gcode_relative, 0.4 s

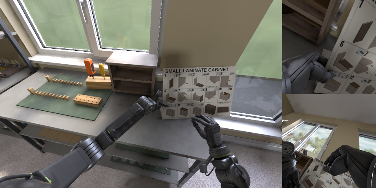R 467 -138 930, 79 55 -28, 32 3 95, 2, tips 13 31 105, 18 46 106, 3 45 105, -11 46 102, -23 47 91. L 634 -29 820, 26 -83 -48, -79 -47 39, 0, tips 13 -31 104, 21 -42 105, 7 -42 105, -9 -35 47, -18 -35 43. Base. Head 12 42. Camera 135 16 1341, 73 15 -67, 21 -98 0

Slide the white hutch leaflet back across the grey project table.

T1 G91 G1 X0.0 Y0.0 Z0.0 A0.0 B0.0 C0.0 S1.8
T2 G91 G1 X-38.9 Y12.4 Z0.0 A0.2 B0.0 C5.4 S0.0
